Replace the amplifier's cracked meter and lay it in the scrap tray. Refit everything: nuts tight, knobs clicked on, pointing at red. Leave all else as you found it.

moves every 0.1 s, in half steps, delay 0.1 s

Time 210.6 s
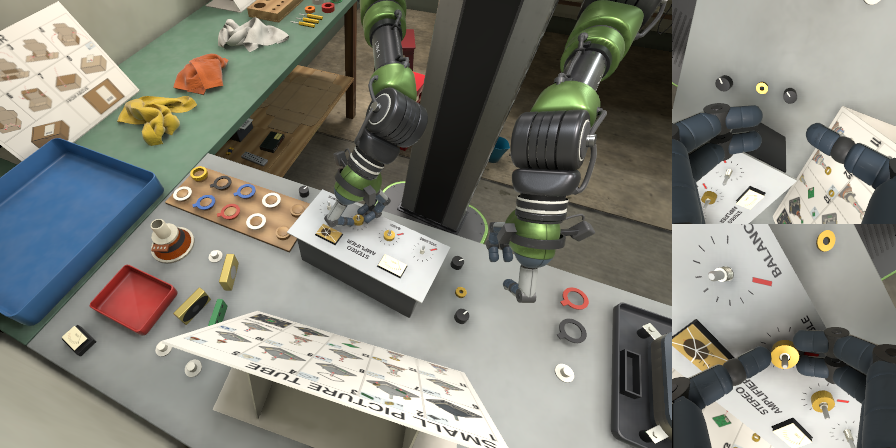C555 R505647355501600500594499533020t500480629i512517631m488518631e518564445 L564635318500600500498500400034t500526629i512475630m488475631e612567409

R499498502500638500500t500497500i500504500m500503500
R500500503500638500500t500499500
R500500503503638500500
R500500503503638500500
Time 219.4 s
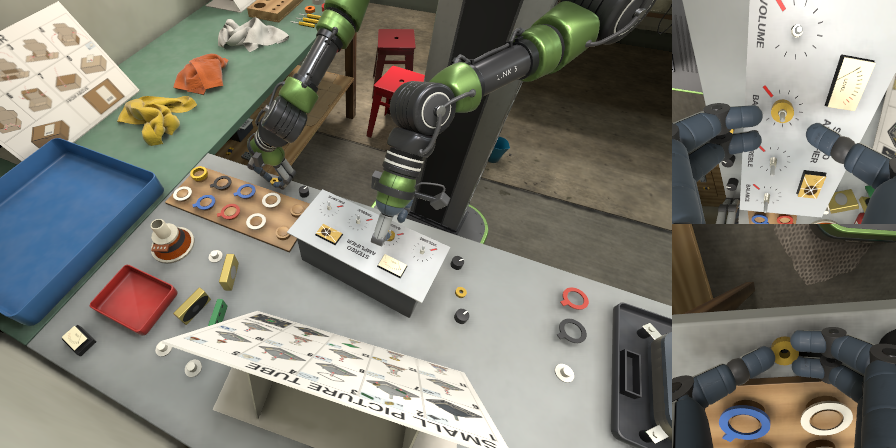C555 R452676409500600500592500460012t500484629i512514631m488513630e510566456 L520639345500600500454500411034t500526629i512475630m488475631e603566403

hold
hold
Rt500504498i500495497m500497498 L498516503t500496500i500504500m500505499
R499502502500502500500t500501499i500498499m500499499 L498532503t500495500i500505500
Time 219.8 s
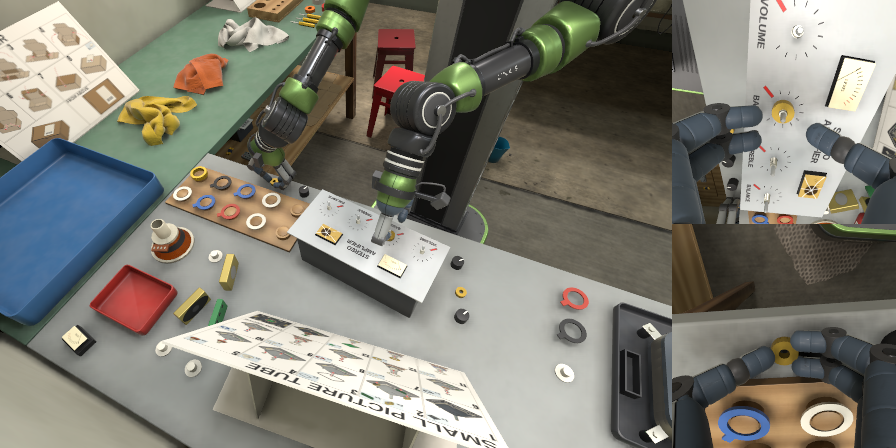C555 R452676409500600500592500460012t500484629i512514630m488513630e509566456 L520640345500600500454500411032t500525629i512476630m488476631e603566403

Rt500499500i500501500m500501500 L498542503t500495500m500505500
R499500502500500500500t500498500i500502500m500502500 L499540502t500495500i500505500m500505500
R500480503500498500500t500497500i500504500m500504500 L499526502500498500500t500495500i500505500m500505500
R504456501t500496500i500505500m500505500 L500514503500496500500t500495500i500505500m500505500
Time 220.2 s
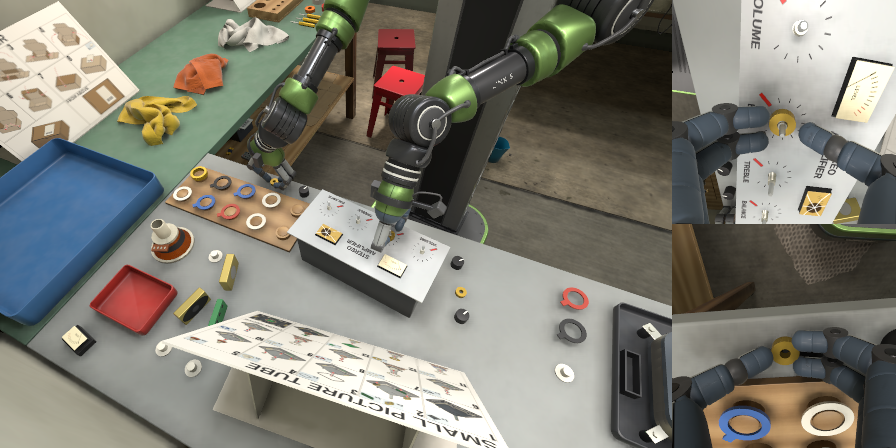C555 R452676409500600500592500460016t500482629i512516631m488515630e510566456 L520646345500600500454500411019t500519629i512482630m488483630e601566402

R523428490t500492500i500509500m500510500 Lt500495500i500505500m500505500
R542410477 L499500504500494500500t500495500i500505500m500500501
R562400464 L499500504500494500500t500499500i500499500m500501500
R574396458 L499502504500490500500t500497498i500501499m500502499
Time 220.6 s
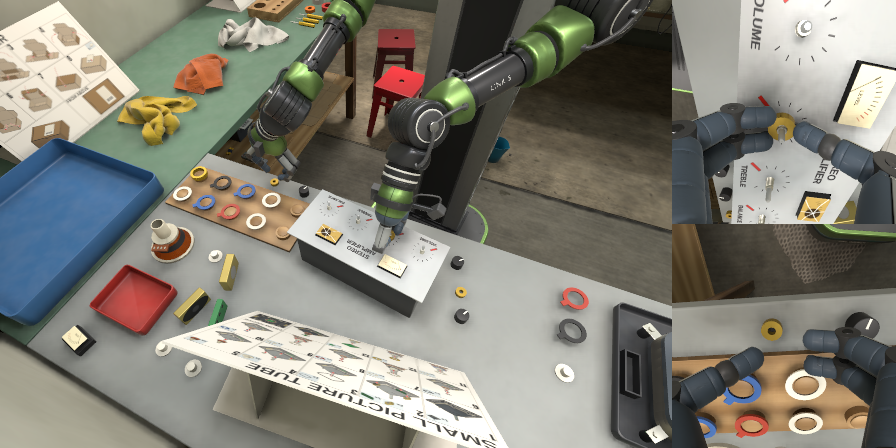C555 R458662406499600500592501461032t500475629i512524631m488524630e516567464 L520646345500600500457500410014t500516630i512485631m488484631e600566402

R577396453i500501500 L499502504500472500500t500495496i500503497m500504497
R577398453500496497500 L500502503498448499500t500497498i500502499m500503499
R563408452500486497500 L500502503498414499500t500497498i500502499m500503498
R545420453500474497500 L500502503500386500500t500497498
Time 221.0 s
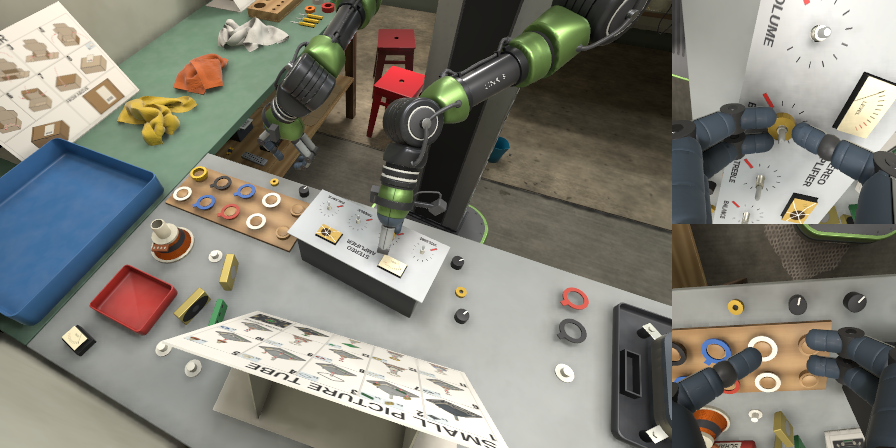C555 R470644397499600500593501463034t500474629i512525631m488525630e519566470 L521647345500600500481500402012t500515629i512486630m488485630e597565401

R517448460501462498500 L500502503500368500500t500496498i500502499m500503498
R494472468500456500500 L500502503498360499500i500503499m500504499
R479490474500452500500 L499502504500358497500t500495498
R474494478498452499500 L499502504500356497500i500504499m500505498
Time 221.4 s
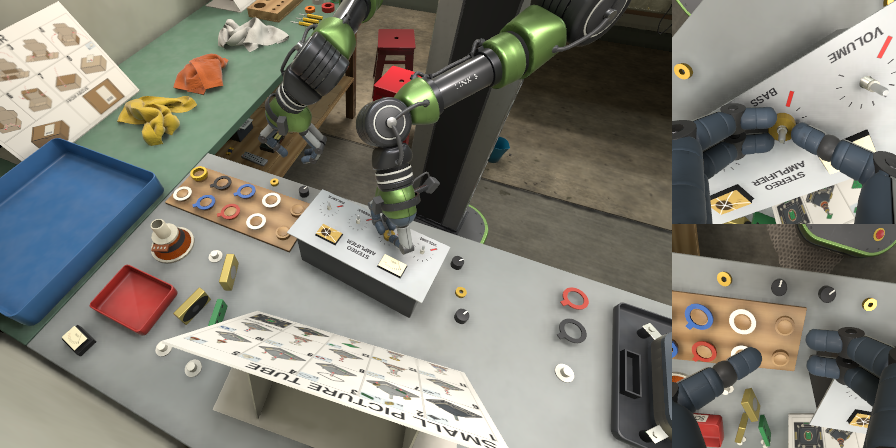C555 R471637391499600500599501486034t500474629i512525631m488525630e519566470 L521647345499600500556501417011t500514628i512486630m488486630e585562395

R474496478498452499500 L500502503501356498500m500504498
R474496478498452499500 L500502503501358498500
R473496480499452502500 L500502503501358498500
R473496480499452502500 L499502504501358498500
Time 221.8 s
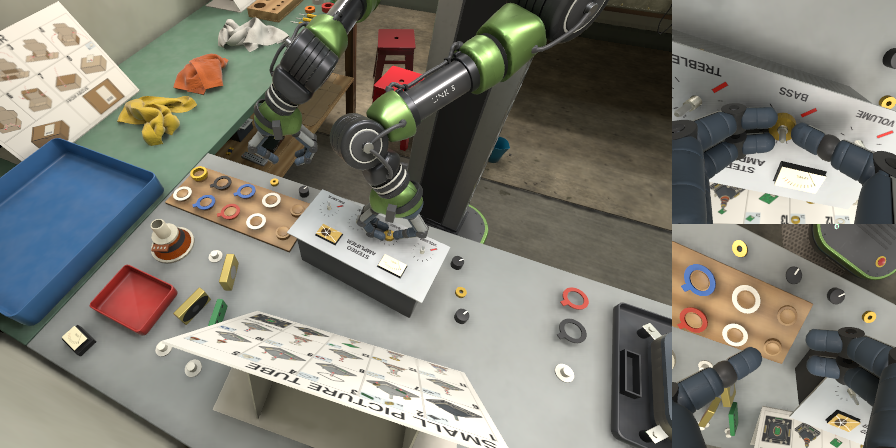C555 R467636387500600500599500514034t500474629i512525631m488525630e519566469 L521647345499600500599501486011t500514628i512486630m488486630e573556387

R473496480499452502500 L499502504501356498500
R476498479499456502500 L499502504501356498500
R479498484500464500500 L499502504503358500500
R484498488500474500500 L499502504502358501500
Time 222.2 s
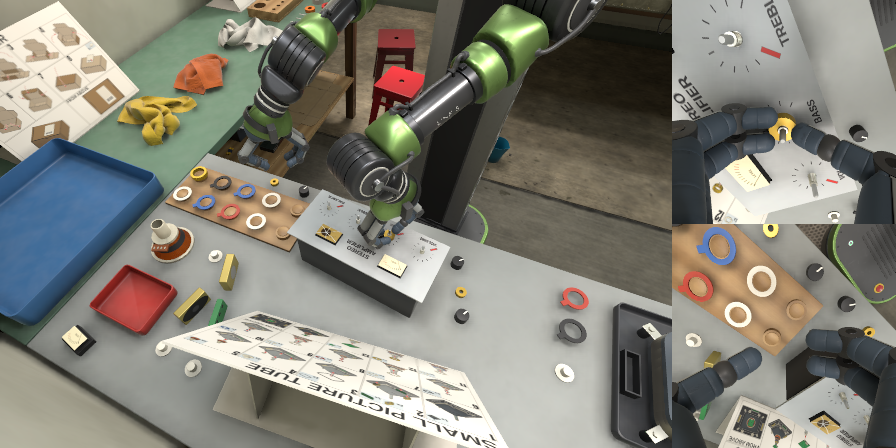C555 R463635383500600500592500539034t500474629i512525631m488525630e518566468 L521647345501600499577500564011t500514628i512487630m488486630e571553380

R491500496498484499500 L499502504502358501500
L499502504500356503500
L498502503500356503500
L498502503500356503500
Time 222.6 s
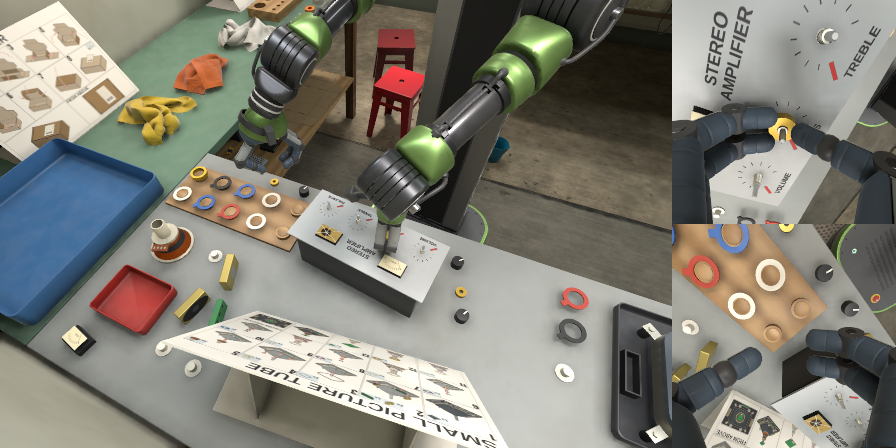C555 R462635382500600500589500546034t500474629i512525631m488525630e518567467 L520646345501600499505501600011t500514628i512486630m488486630e580557382

L498502503500356503500
R498502503 L499502502500356503500
L499502502499356502500
L499504502499356502500
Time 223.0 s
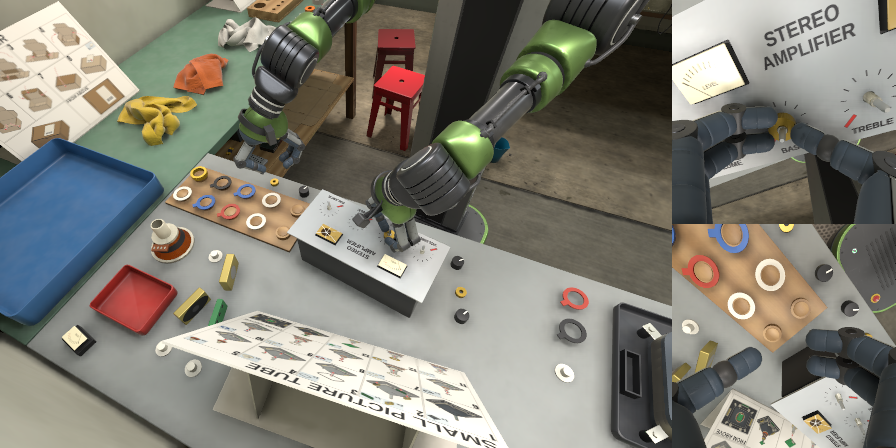C555 R462635382500600500589500546034t500474629i512525631m488525630e518566467 L520646345501600500430501571011t500514628i512487630m488486630e592563390

L499504502499356502500
L499502502498364503500
L498502503498404503500
L498502503498448503500t500496499i500504497m500505497
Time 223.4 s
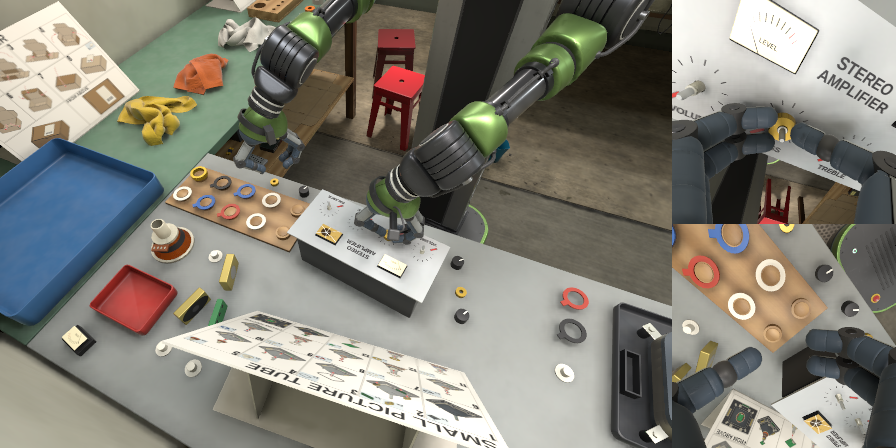C555 R462635382500600500589500546034t500474629i512525631m488525630e518566467 L520646345501600501400501502011t500514628i512486630m488486630e601566399

hold
hold
hold
L499502504499500502500
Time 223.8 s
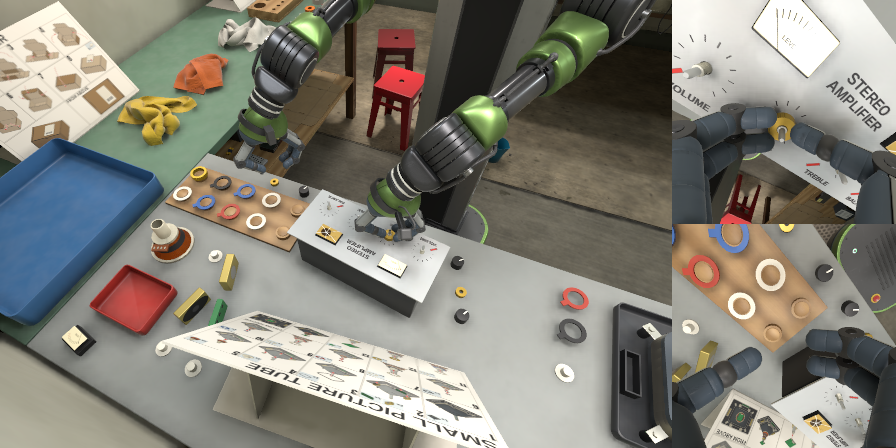C555 R462635382500600500589500546034t500474629i512525631m488525630e518566467 L520646345501600501400501494011t500514628i512486630m488486630e602566400

hold
hold
hold
L499502504500502500500t500498500i500503499m500503499
L500502503498510499500t500500499i500501500m500501500
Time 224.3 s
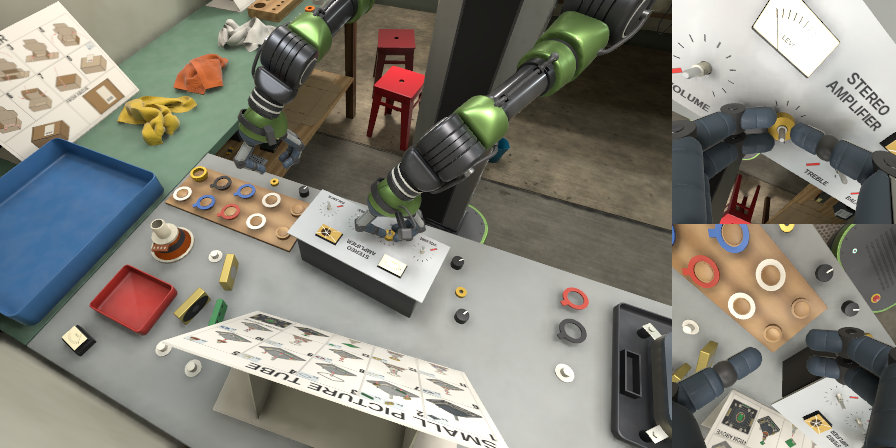C555 R462635382500600500589500546034t500474629i512525631m488525630e518566467 L520646345500600501400500495011t500514628i512486630m488486630e602566400

L500504503498548499500t500501500i500498500m500498500
L500504503498590499500t500503500i500497500m500497500
L499504504500622500500t500504500i500495500m500495500
L499502504502634501500t500506500i500495500m500495500
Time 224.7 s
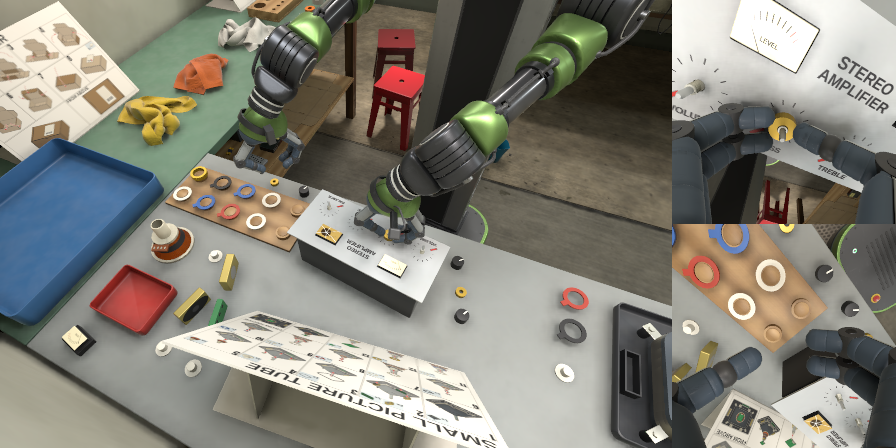C555 R462635382500600500589500546034t500474629i512525631m488525630e518566467 L520647345501600499406501535017t500517628i512483630m488483630e598565396

L499500504502638501500t500506501
L499498502502638501500t500504501
L499498502502638501500i500499500m500499500
L499498502503636500500
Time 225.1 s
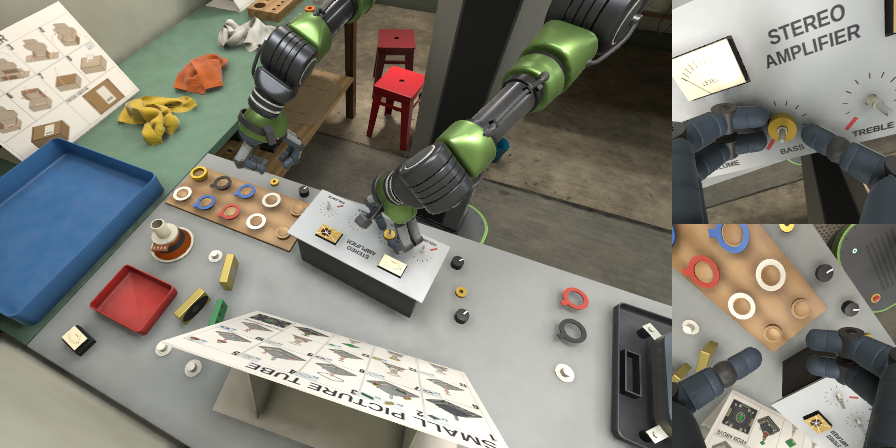C555 R462635382500600500589500546034t500474629i512525631m488525630e518566467 L520647345500600499460501592026t500522629i512480630m488480630e588561386

L500498503501636498500
L500498503501636498500
L500498503500638497500
L500500503500638497500
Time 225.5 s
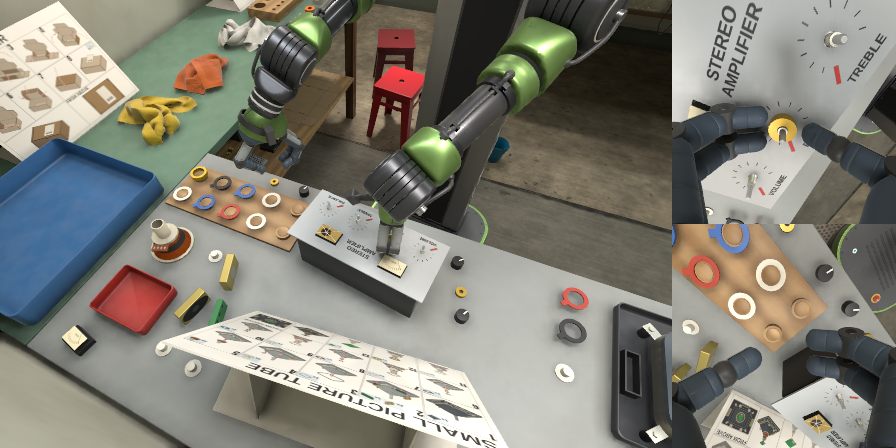C555 R462635382500600500589500546034t500474629i512525631m488525630e518566467 L521647345499600500538501592026t500523629i512479630m488479630e576555380

L500500503500638497500t500499500
L500500503500638497500
L500498503498638499500
L500498503500636500500
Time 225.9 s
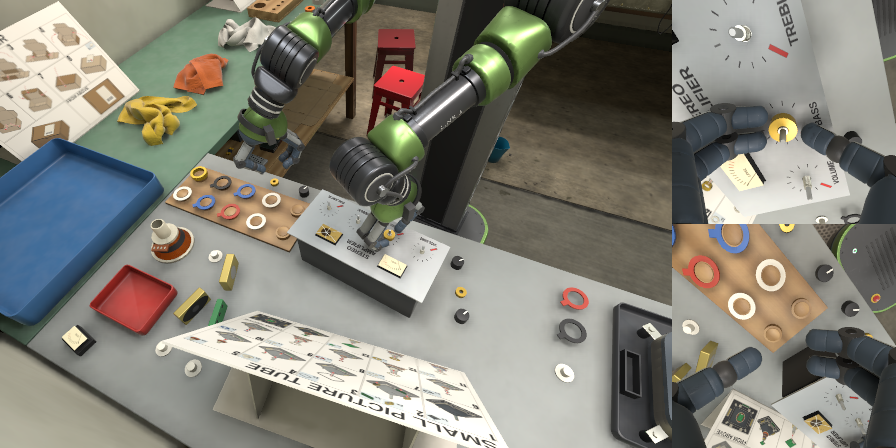C555 R462635382500600500589500546034t500474629i512525631m488525630e518566467 L521647345500600500593500536025t500522629i512479630m488479630e570553382

L500500503500636500500
L499500502498636499500
L499502502498638499500
L499500502498638499500
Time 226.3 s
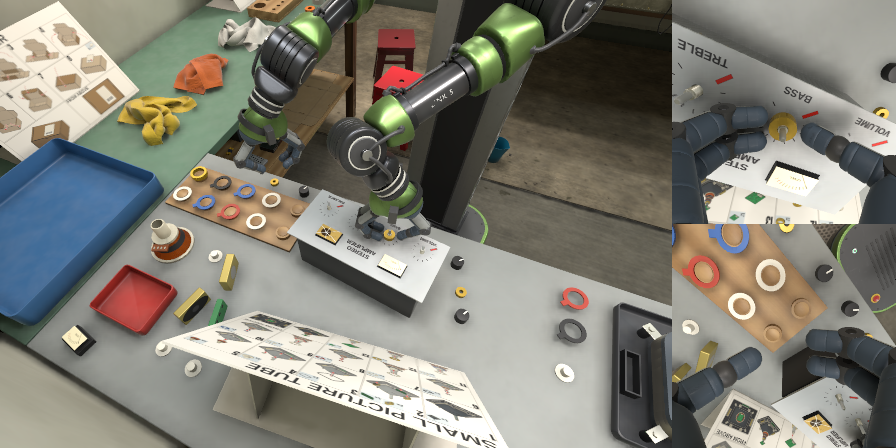C555 R462635382500600500589500546034t500474629i512525631m488525630e518566467 L521647345500600501591501458025t500522629i512479630m488479630e576558390

L500500503497638500500
L500500503499638502500
L499502504499638502500
L498502503499638502500
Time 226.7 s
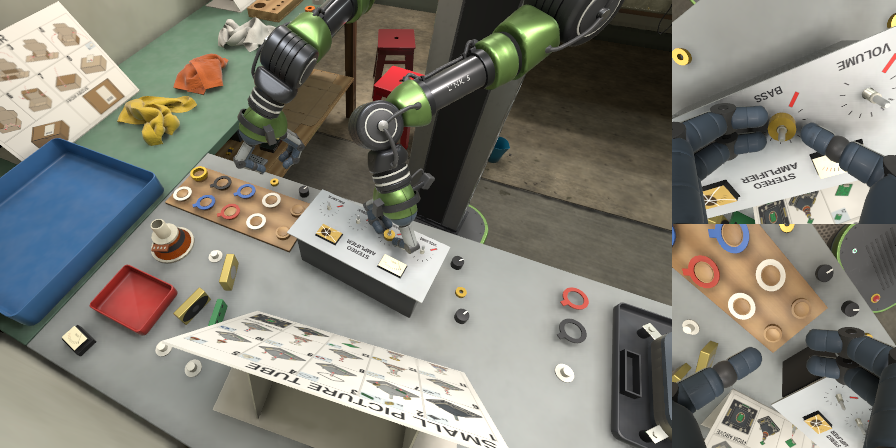C555 R462635382500600500589500546034t500474629i512525631m488525630e518566467 L521647345501600501533501405025t500522629i512479630m488479630e589563397

L498502503499638502500
L498500503499630504500
L496500502499592504500
hold
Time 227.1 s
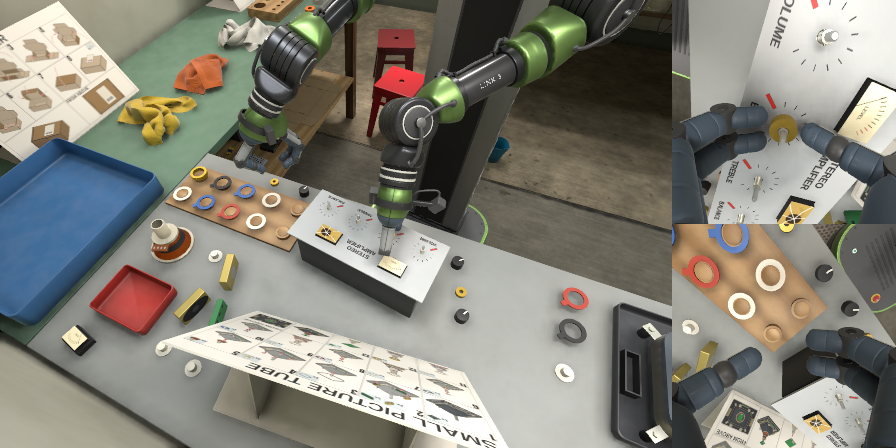C555 R462635382500600500589500546034t500474629i512525631m488525630e518566467 L521647345502600501460501408025t500522629i512479630m488479630e600566401

L496500502498516503500
hold
hold
hold
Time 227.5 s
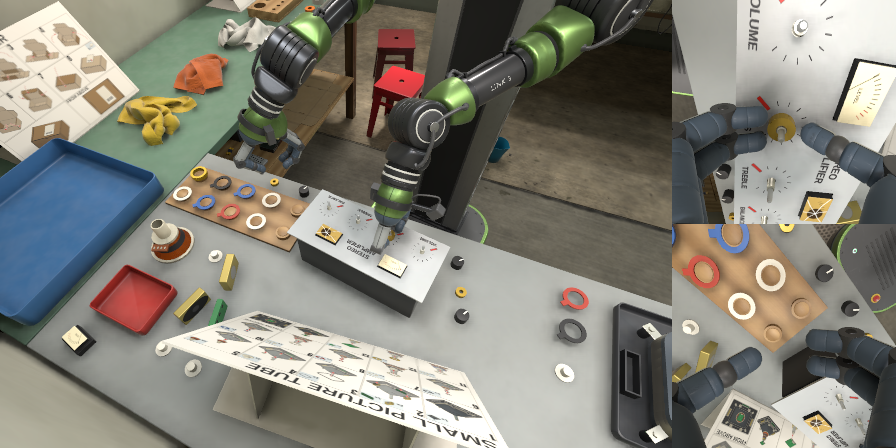C555 R462635382500600500589500546034t500474629i512525631m488525630e518566467 L520647345500600500453500412025t500522629i512479630m488479630e601566402

L500500503502498501500t500495500i500505500m500505500
L500500503502496501500
L500502503500494500500t500495500i500505500m500505500
L499502504500494500500t500495500i500505500m500505500
L498502503500494500500t500500501i500505500m500505500
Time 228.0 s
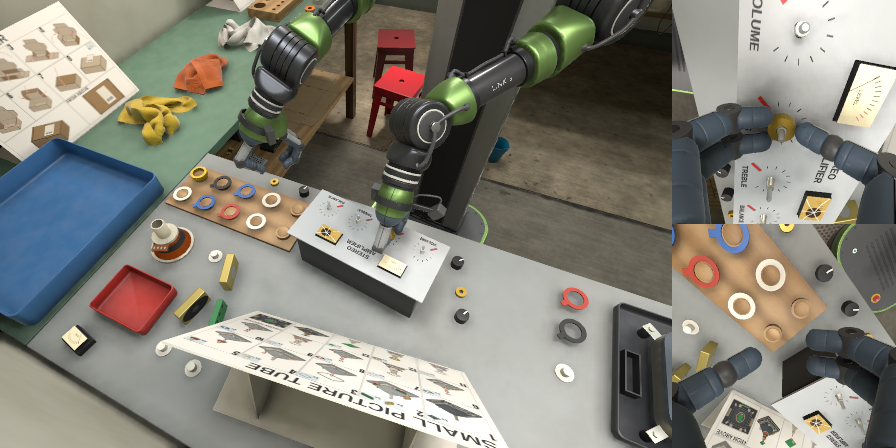C555 R462635382500600500589500546034t500474629i512525631m488525630e518566467 L520647345500600500455500410015t500517629i512484630m488484631e601566402

L499502504500490500500t500499500i500501500m500501500
L498502503500472500500t500497498i500501499m500502499
L498502503500448500500t500494496i500503498m500504497
L499502504500414500500t500492495i500504497m500505497
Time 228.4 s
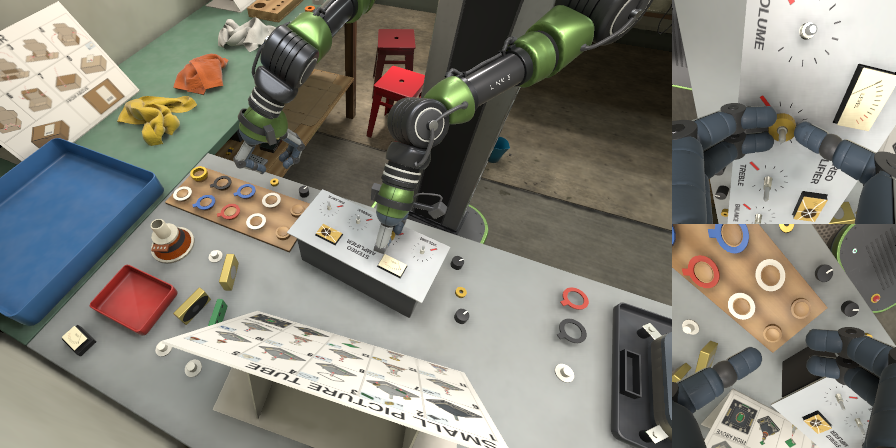C555 R462635382500600500589500546034t500474629i512525631m488525630e518566467 L521646345500600500464500407014t500516629i512486631m488485631e599566401

L499502504498384499500t500493496
L499502504498366499500i500505498
L499500502500358497500t500494498
L498500503500358497500
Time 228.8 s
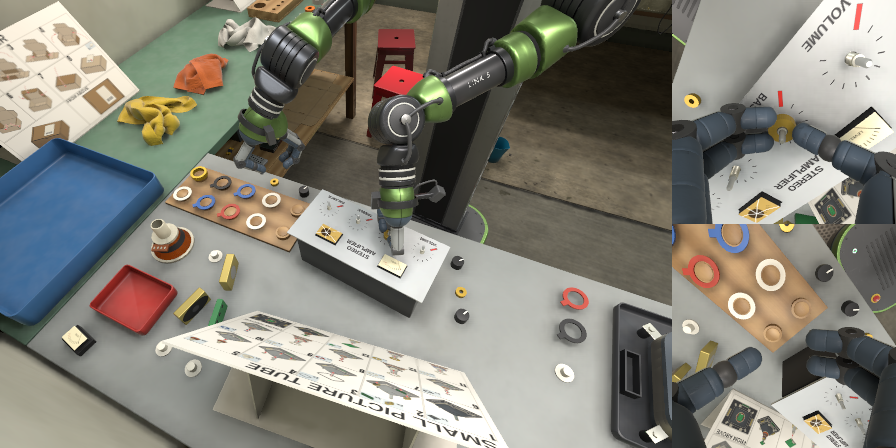C555 R462635382500600500589500546034t500474629i512525631m488525630e518566467 L521647345499600500528501404013t500515628i512486630m488485630e589563397

L498500503500356497500
L498500503498356499500
L499500502500356500500
L499500502501358498500
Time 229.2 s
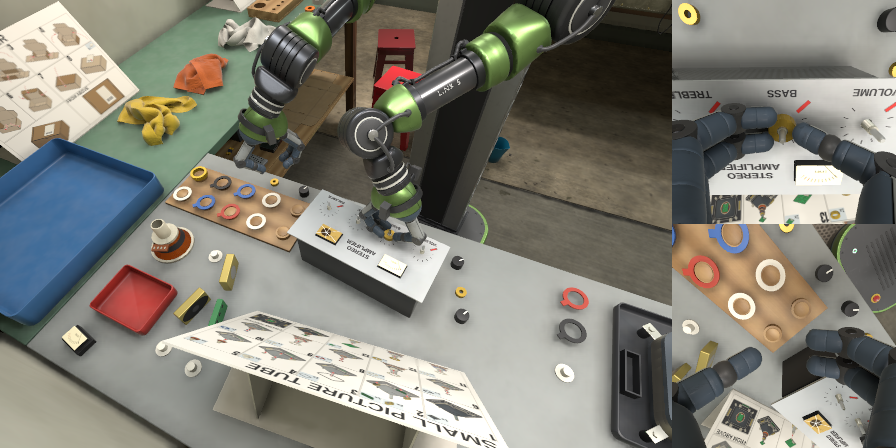C555 R462635382500600500589500546034t500474629i512525631m488525630e518566467 L521647345499600500590501456013t500515629i512486630m488485631e576558390

L499500502501358498500
L499500502501356498500
L499500502501356498500
L499500502503356500500
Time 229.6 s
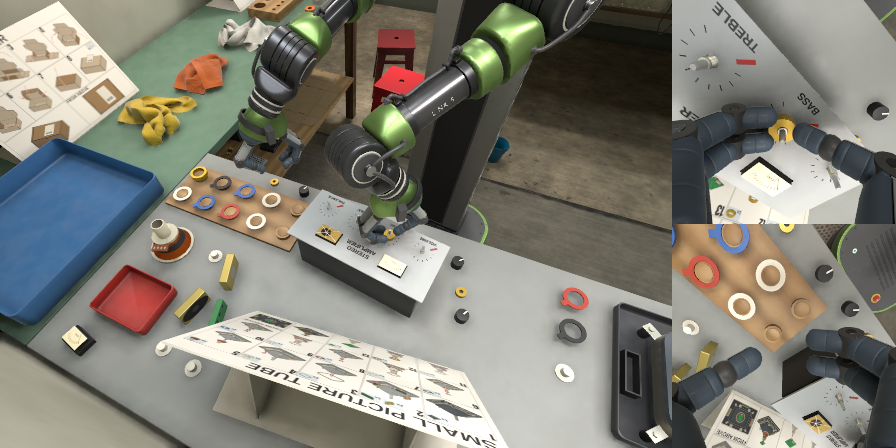C555 R462635382500600500589500546034t500474629i512525631m488525630e518566467 L521646346500600499593501537012t500515629i512486630m488485631e571553382

L499502502502356501500
L500502503502356501500
L500502503500356500500
L500502503502356501500
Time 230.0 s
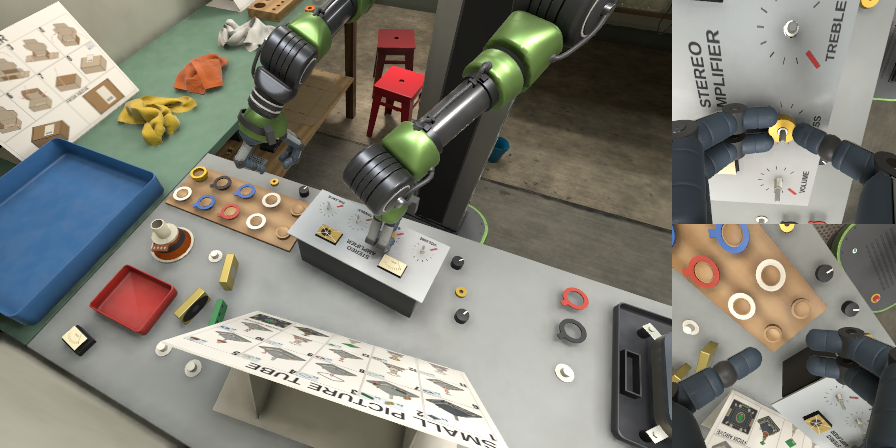C555 R462635382500600500589500546034t500474629i512525631m488525630e518566467 L520646346500600499536501593012t500515629i512487630m488485631e577556380

L500502503502356501500
L500502503502356501500
L500502503502356501500
L500502503499356502500t500495498m500506497
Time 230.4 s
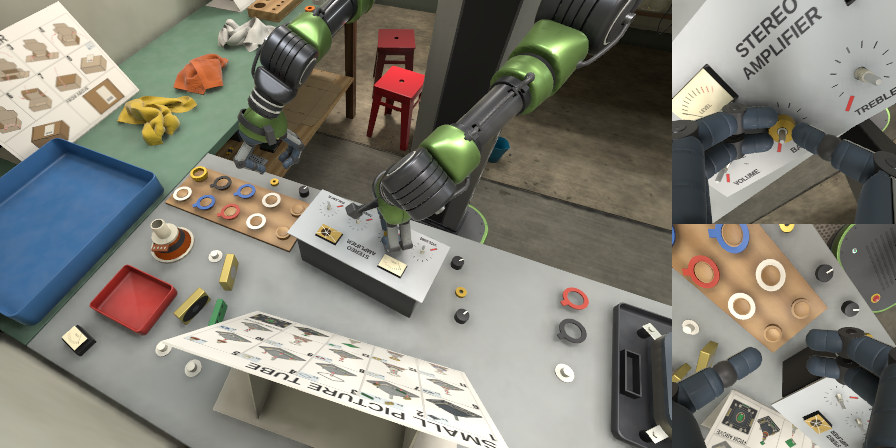C555 R462635382500600500589500546034t500474629i512525631m488525630e518566467 L520646345501600500455501589012t500515628i512487630m488485631e589562387

L502502504499356502500
L502502504499356502500
L501502506499364502500
L499502504498404503500
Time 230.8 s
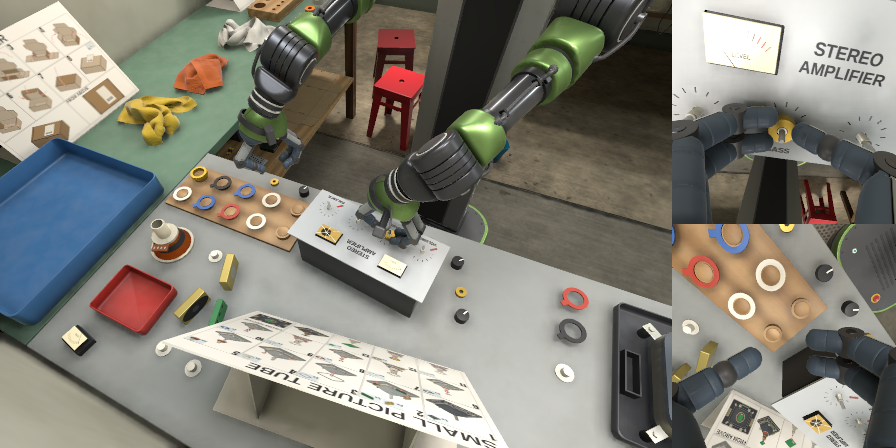C555 R462635382500600500589500546034t500474629i512525631m488525630e518566467 L520646345501600500404501526012t500515628i512487630m488485631e599565397

L498502506498448503500
hold
hold
hold
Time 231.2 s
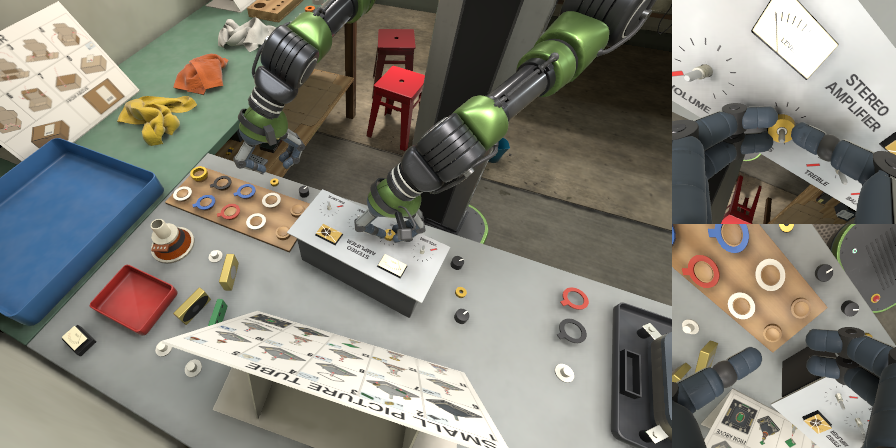C555 R462635382500600500589500546034t500474629i512525631m488525630e518566467 L520646345500600500400500494012t500514628i512487631m488485631e602566400

hold
L498502506500502500500t500498499i500502498m500504498
L501502506500510500500t500501500i500501500m500501500
L501502506500548500500t500502500i500499500m500499500
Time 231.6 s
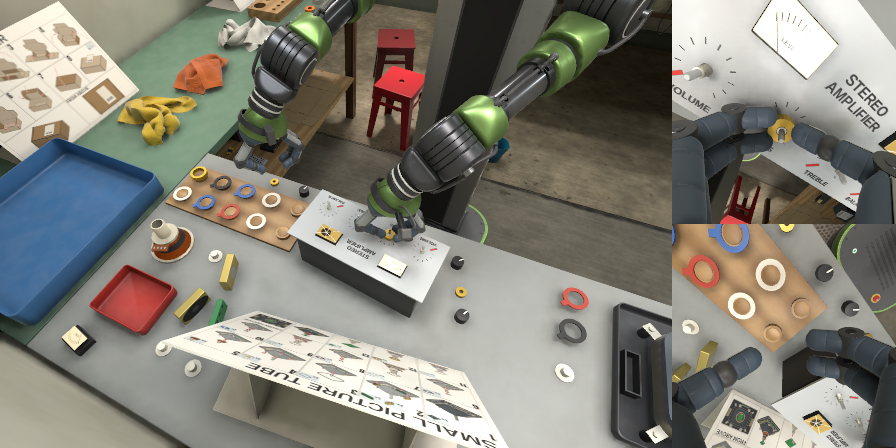C555 R462635382500600500589500546034t500474629i512525631m488525630e518566467 L520646345500600500400500496013t500515629i512486631m488484631e602566400

L501502506500590500500t500503500i500497500m500497500
L500502507500622500500t500503500i500496500m500495500
L499502504502634501500t500505500i500493500
L498500503502638501500i500495500m500497500
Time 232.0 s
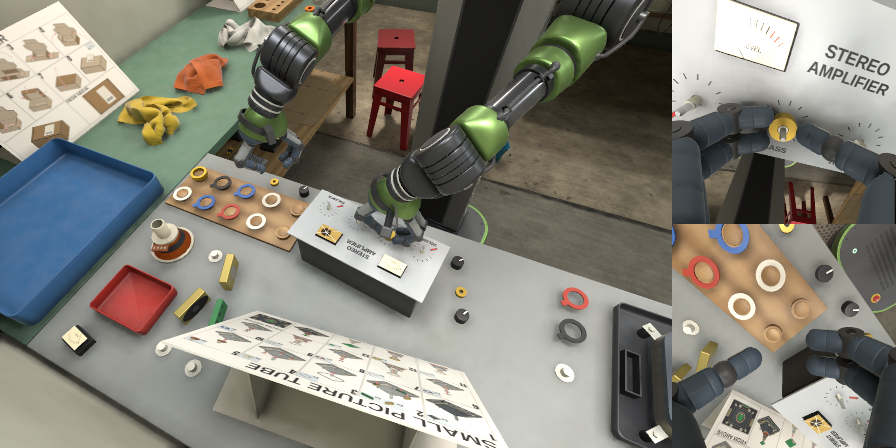C555 R462635382500600500589500546034t500474629i512525631m488525630e518567467 L520647346500600499415501553021t500519629i512482631m488480631e596564394

L499500502503638500500t500503501
L500498503501638498500
L500498503501638498500
L500498503501638498500
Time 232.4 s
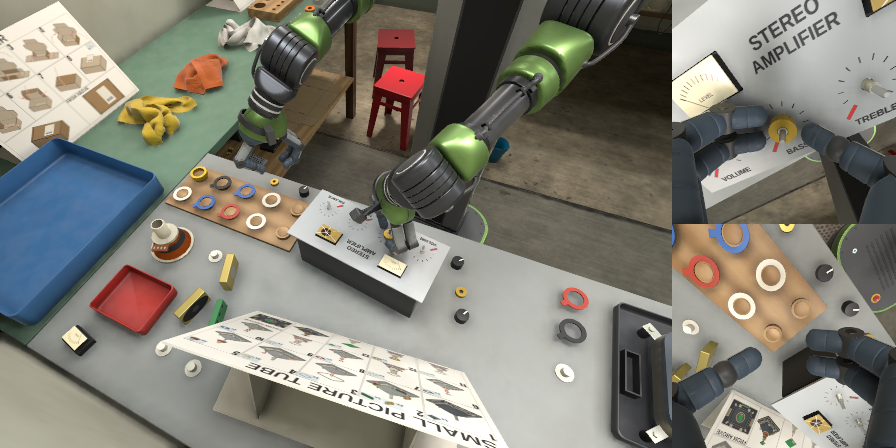C555 R462635382500600500589500546034t500474629i512525631m488525630e518566467 L520647345499600499479501598026t500522630i512479631m488479631e585560384

L500498503501636498500
L502498504501636498500
L502498504500636497500
L500498503500638497500
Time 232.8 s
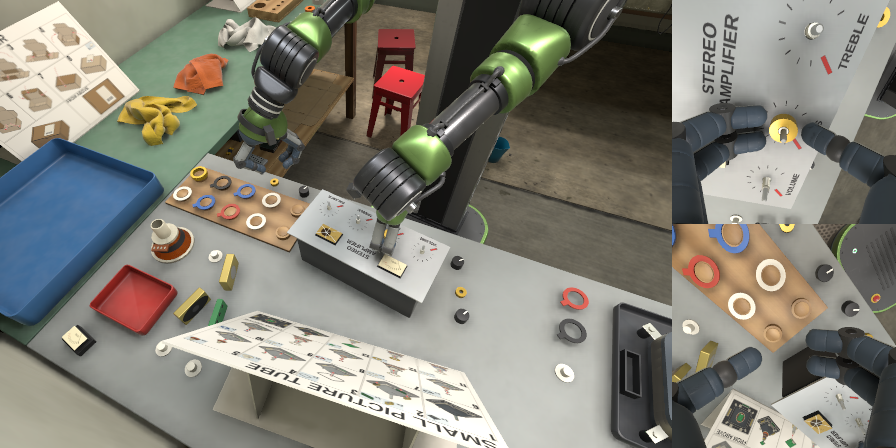C555 R462635382500600500589500546034t500474629i512525631m488525630e518566467 L521647345499600500556501583026t500522630i512479631m488479631e574554380

L500500503500638497500
L500500503500638497500
L500500503498638499500
L500500503498638499500
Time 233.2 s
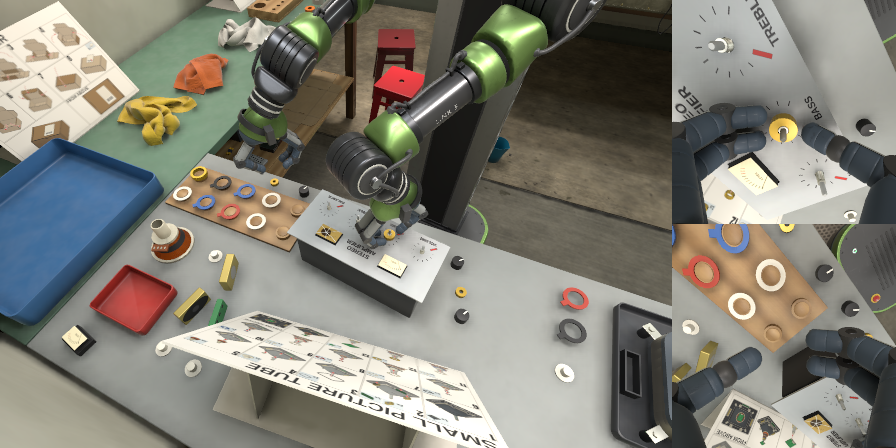C555 R462635382500600500589500546034t500474629i512525631m488525630e518566467 L521647345499600501599500517026t500522630i512479631m488479631e571554384

L500500503498638499500
L500500503498638499500
L499500502497638500500
L499500502497638500500
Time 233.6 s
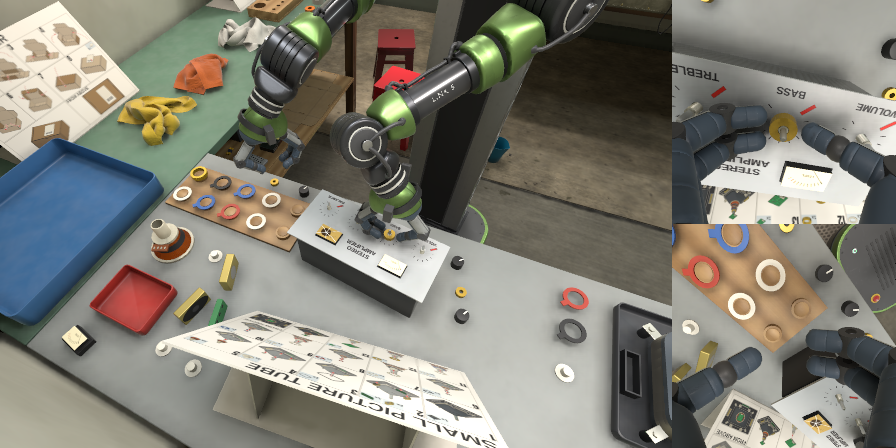C555 R462635382500600500589500546034t500474629i512525631m488525630e518566467 L521646345500600501580501441026t500522630i512479631m488479631e579559392

L499500502499636502500
L500500503499636502500
L499502502499638502500
L498502503499638502500
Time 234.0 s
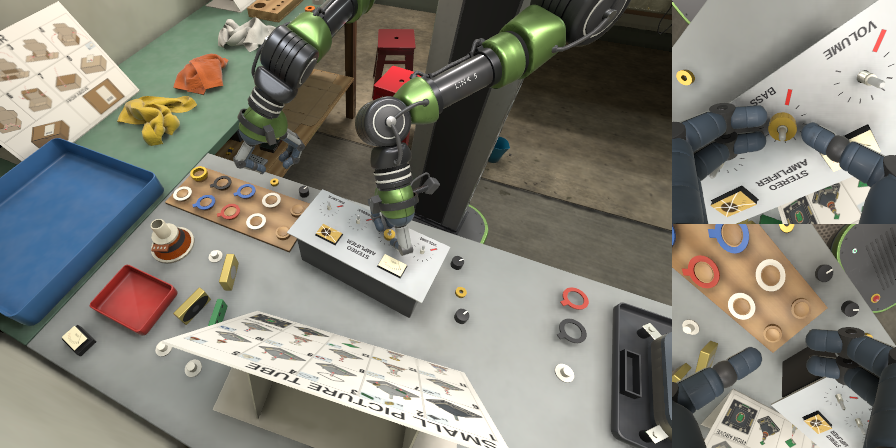C555 R462635382500600500589500546034t500474629i512525631m488525630e518566467 L521646345501600501513501401026t500522630i512479631m488479631e592564399

L498500503498630503500
L496500502498592503500
hold
L496500502499516504500
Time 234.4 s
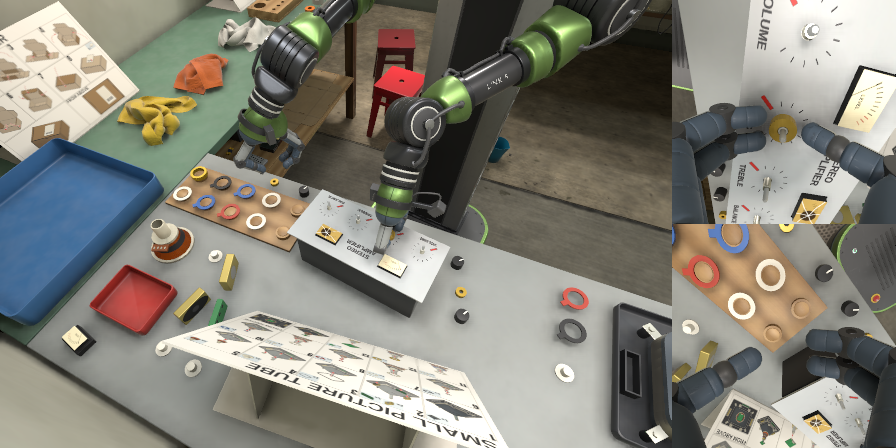C555 R462635382500600500589500546034t500474629i512525631m488525630e518566467 L520646345501600500455500411026t500522630i512479631m488479631e600566402

hold
hold
hold
L500502503500498500500t500495500i500505500m500505500
L499502504500496500500
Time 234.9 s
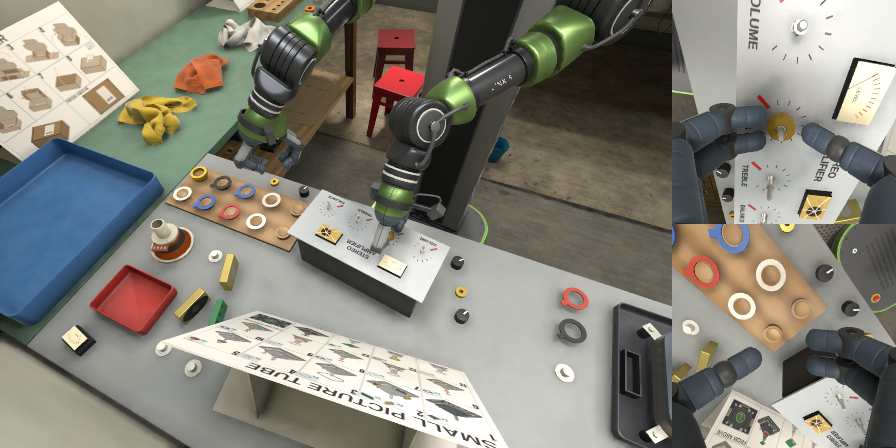C555 R462635382500600500589500546034t500474629i512525631m488525630e518566467 L520646345500600500454500411026t500522630i512479631m488479631e601566402

L499502504500494500500t500495500i500505500m500505500
L498500503500494500500t500495500i500505500m500505500
L500500503500494500500t500495500i500505500m500505500
L500502503500490500500t500500499i500505500m500505500
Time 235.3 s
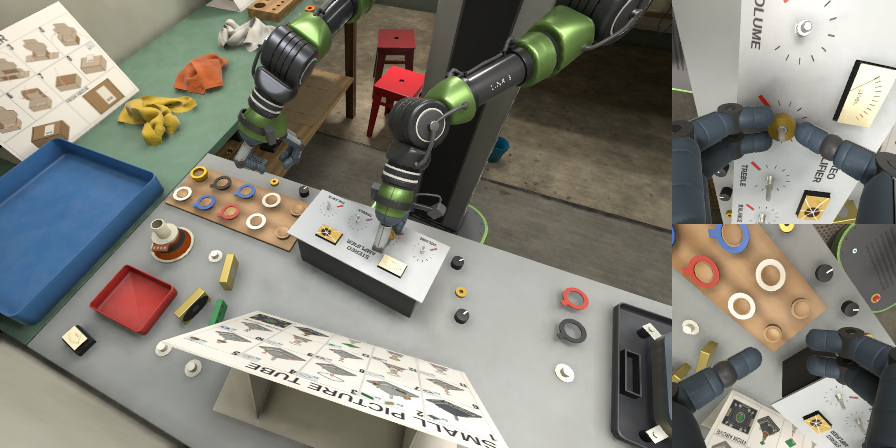C555 R462635382500600500589500546034t500474629i512525631m488525630e518566467 L520646345500600500456500410014t500516630i512485631m488485631e601566402

L500502503500472500500t500498499i500502499m500502499
L500502503500448500500t500495497i500503498m500503498
L499502502501414498500t500492496i500504497m500505497
L500502503501386498500
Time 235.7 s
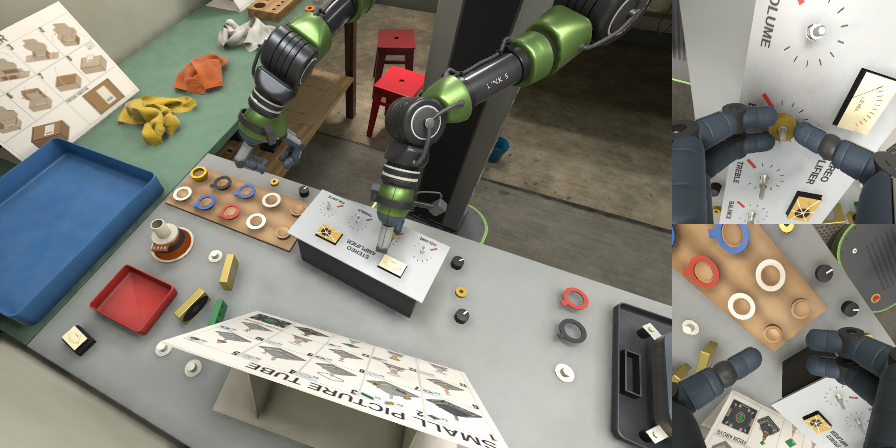C555 R462635382500600500589500546034t500474629i512525631m488525630e518566467 L521646345499600500474500403012t500515629i512486631m488486631e598565401

L500502503498368499500t500493496i500505497m500506496
L500500503498360499500
L499500504498358499500
L499500504500358497500
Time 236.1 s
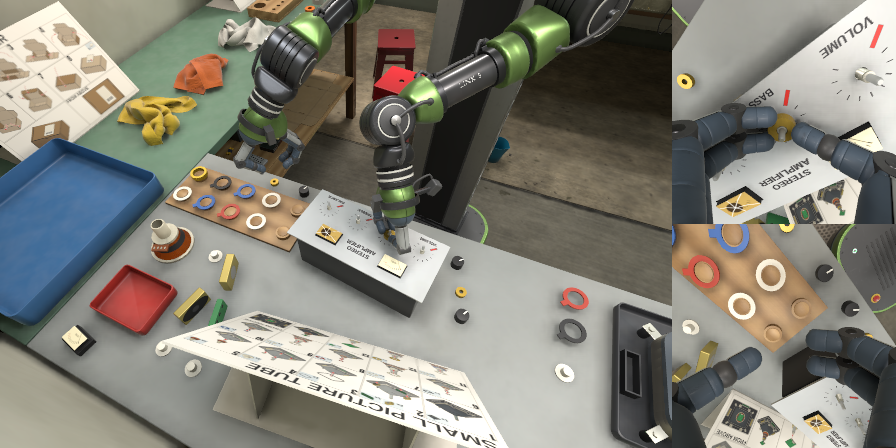C555 R462635382500600500589500546034t500474629i512525631m488525630e518566467 L521646345499600500548501412011t500514629i512486631m488486631e585562396

L499500504500358497500
L499500504501358498500
L499500504501356498500
L499500504501358498500
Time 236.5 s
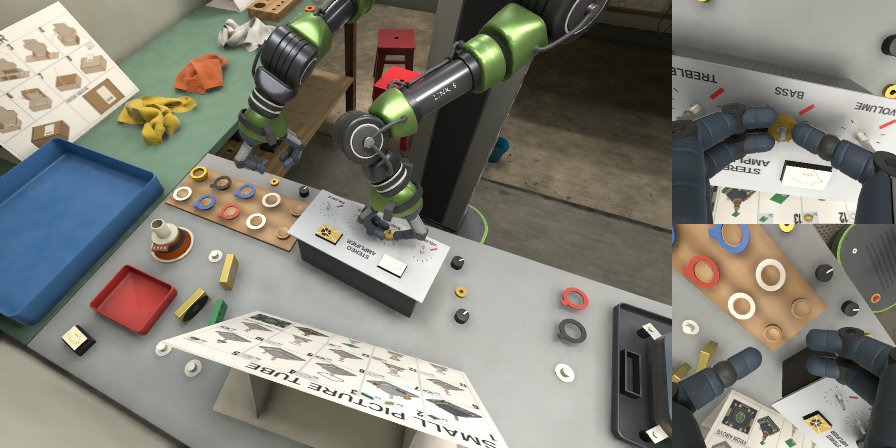C555 R462635382500600500589500546034t500474629i512525631m488525630e518566467 L521646345499600499597501476011t500515629i512486631m488486631e573556387

L499500504501358498500
L499500504503358500500
L498500503502356501500
L498500503502356501500
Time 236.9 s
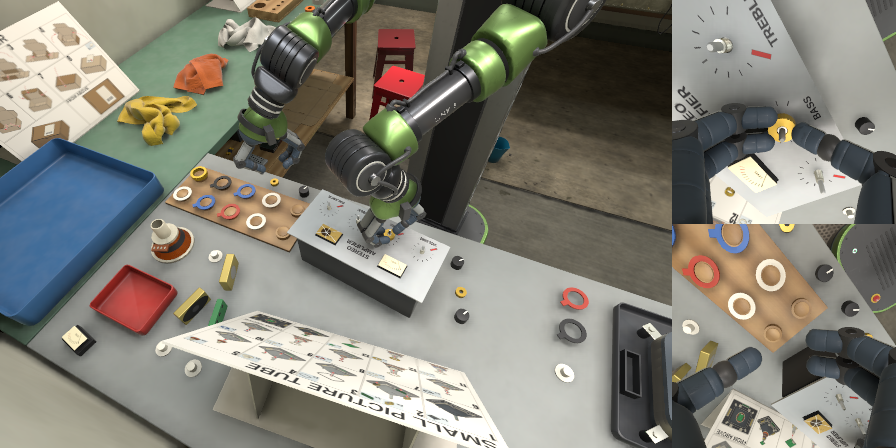C555 R462635382500600500589500546034t500474629i512525631m488525630e518566467 L521646345500600499583500555011t500515629i512486630m488486631e571553380

L498500503502356501500
L498500503502358501500
L498500503500358503500
L498500503500356503500
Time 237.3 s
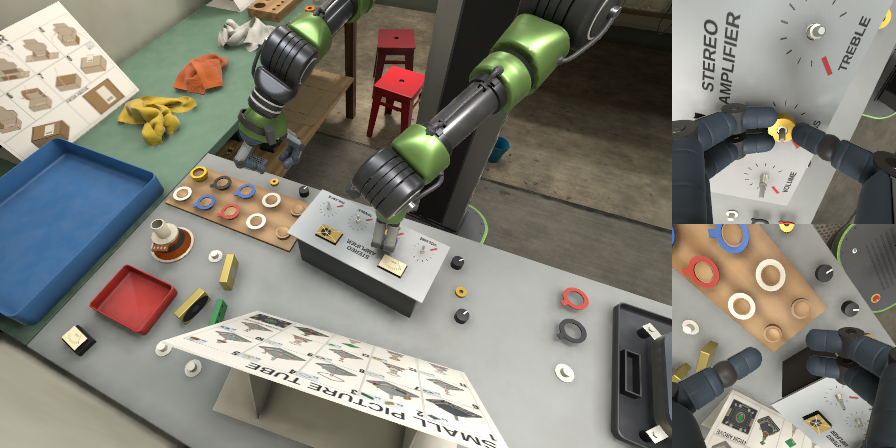C555 R462635382500600500589500546034t500474629i512525631m488525630e518567467 L520646346501600500516500599011t500515629i512486631m488486631e580557381

L499500502499356502500
L499500502499356502500
L499500502499356502500
L499500502499356504500
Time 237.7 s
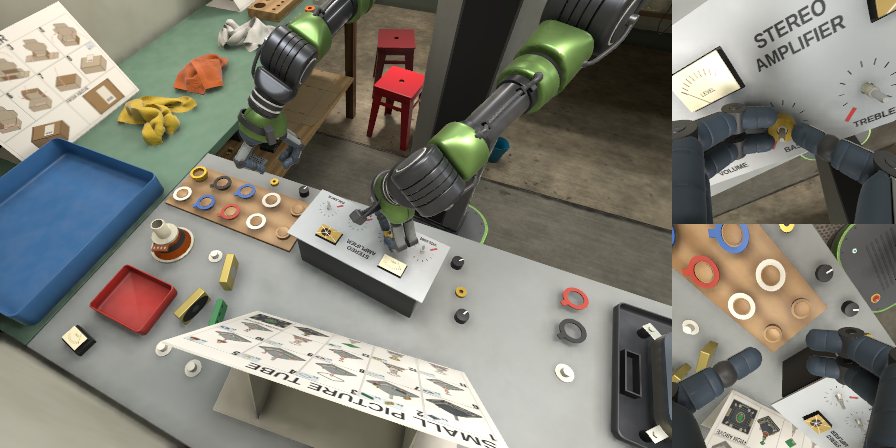C555 R462635382500600500589500546034t500474629i512525631m488525630e518567467 L520646345502600500437501578011t500515629i512486631m488486631e592563390

L499500502498356503500t500494498
L499500502498364503500
L498500503498404503500
hold
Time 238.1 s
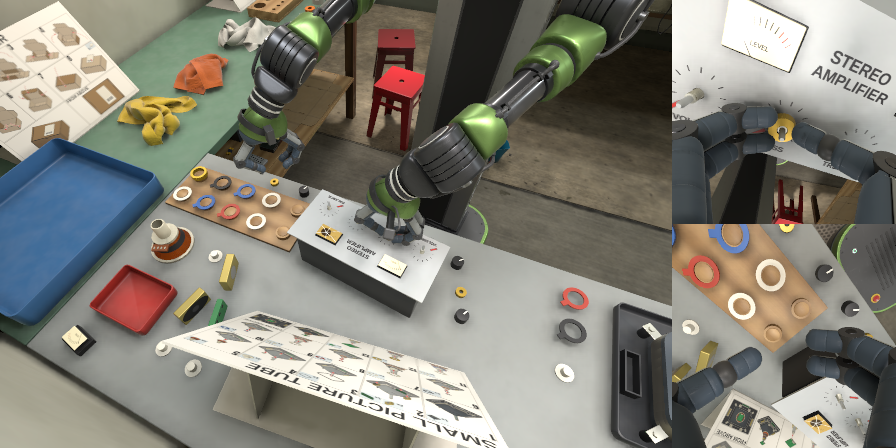C555 R462635382500600500589500546034t500474629i512525631m488525630e518566467 L520646345502600501400502508012t500515629i512486631m488486631e601566399

L498500503498482503500
hold
hold
hold
